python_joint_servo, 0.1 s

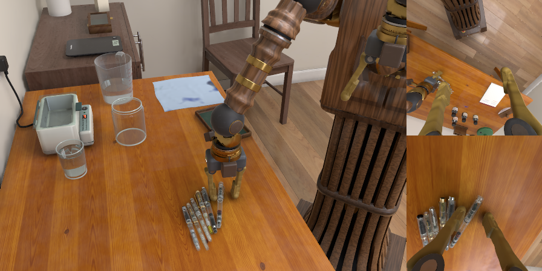R joints 115 -10 -16 88 37 -32 -70, 507 -269 17, 0 0 -100, -64 77 0, 36. L joints 153 -9 34 88 -10 -65 39, 430 0 314, 0 0 -100, 0 100 0, 100. Torso joints 341. Camera 1113 33 666, -70 -42 -58, -51 86 0
right.servo_j([2.014, -0.167, -0.283, 1.544, 0.643, -0.561, -1.226])
right.gripper.move(0.036)
left.servo_j([2.672, -0.158, 0.601, 1.535, -0.170, -1.126, 0.678])
left.gripper.move(0.100)
torso.move(0.341)

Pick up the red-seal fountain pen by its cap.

right.servo_j([1.979, -0.201, -0.298, 1.453, 0.635, -0.619, -1.164])
